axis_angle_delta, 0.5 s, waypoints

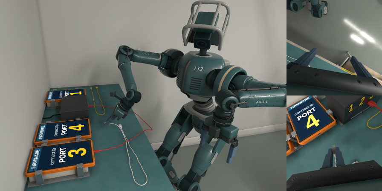R 532 -152 63, 47 -42 -77, -66 -75 0, 11. L 362 391 162, 0 0 -100, 0 100 0, 110. Base. Camera 974 749 666, -54 -73 -41, -81 58 4

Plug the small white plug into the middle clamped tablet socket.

right position: 3.4 -0.1 -0.9; rotation: 0.03 -0.01 1.00 22.5; gripper: 0.0
left position: 0.0 0.0 0.0
base: 0.0 0.0 0.0
